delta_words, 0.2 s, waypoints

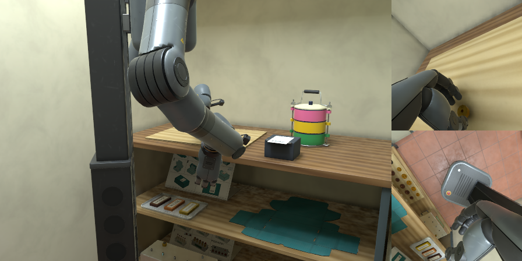R 47 358 1035, 0 36 93, -24 91 -34, 35, tips 17 21 124, 26 72 125, 6 73 124, -15 73 121. L 37 353 1597, 1 100 0, 8 0 -100, 31, tips 17 -23 123, 26 -71 124, 6 -71 124, -13 -40 67. Base. Camera 1244, 0 21 98, 100 1 0

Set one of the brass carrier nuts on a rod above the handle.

R close 1t500500500i500500500m500500500r500500500 L left 3 down 14 away 3 ccw 1 open 1t500500500i500500500m500500500r500500499 B500500500
